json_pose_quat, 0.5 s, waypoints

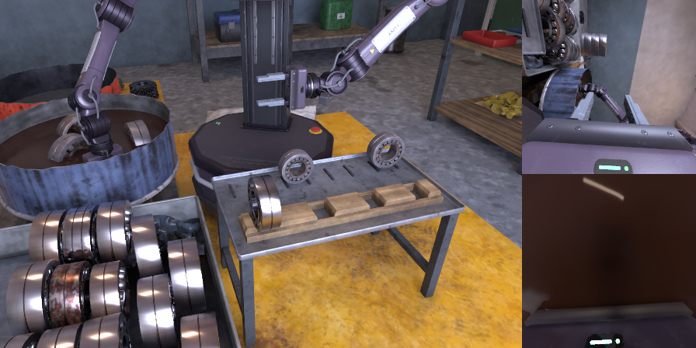R 321 -421 210, 1 0 -100, -83 56 0, 34. L 257 57 524, 47 -88 0, 0 0 100, 56. Base. Camera 1224 264 872, -83 -18 -52, -21 98 -1
{"right": {"position": [0.321, -0.421, 0.210], "rotation": [0.004, -0.468, 0.883, -0.001], "gripper": 0.034}, "left": {"position": [0.257, 0.057, 0.524], "rotation": [0.686, 0.685, 0.173, 0.172], "gripper": 0.056}, "base": [0.000, 0.000, 0.000]}

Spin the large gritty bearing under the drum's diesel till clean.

{"right": {"position": [0.315, -0.419, 0.201], "rotation": [-0.001, -0.866, 0.501, 0.000], "gripper": 0.060}, "left": {"position": [0.257, 0.056, 0.524], "rotation": [0.686, 0.685, 0.177, 0.172]}}
